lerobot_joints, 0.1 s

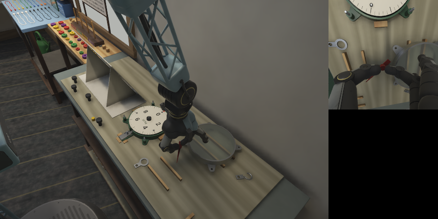R joints 37 44 16 115 -31 18 11, 620 -245 84, 11 -2 -99, 98 -14 11, 8, tips 0 -18 158, 30 100 174, 0 14 160, -30 95 176. Torso joints 633. Camera 268 -574 722, 46 56 -69, 78 -63 1
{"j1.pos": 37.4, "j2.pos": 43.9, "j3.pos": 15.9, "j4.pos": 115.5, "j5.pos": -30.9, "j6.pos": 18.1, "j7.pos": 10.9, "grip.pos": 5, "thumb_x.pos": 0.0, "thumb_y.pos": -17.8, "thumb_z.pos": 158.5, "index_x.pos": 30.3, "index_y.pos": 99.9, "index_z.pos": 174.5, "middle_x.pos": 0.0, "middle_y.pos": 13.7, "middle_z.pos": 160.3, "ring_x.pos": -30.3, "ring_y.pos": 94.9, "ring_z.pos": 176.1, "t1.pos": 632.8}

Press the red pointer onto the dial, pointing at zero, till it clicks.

{"j1.pos": 42.6, "j2.pos": 45.2, "j3.pos": 23.0, "j4.pos": 115.5, "j5.pos": -37.5, "j6.pos": 20.4, "j7.pos": -4.9, "grip.pos": 0, "thumb_x.pos": 0.0, "thumb_y.pos": -8.8, "thumb_z.pos": 153.4, "index_x.pos": 30.3, "index_y.pos": 98.2, "index_z.pos": 175.3, "middle_x.pos": 0.0, "middle_y.pos": -0.2, "middle_z.pos": 152.4, "ring_x.pos": -30.3, "ring_y.pos": 94.5, "ring_z.pos": 176.3, "t1.pos": 632.7}
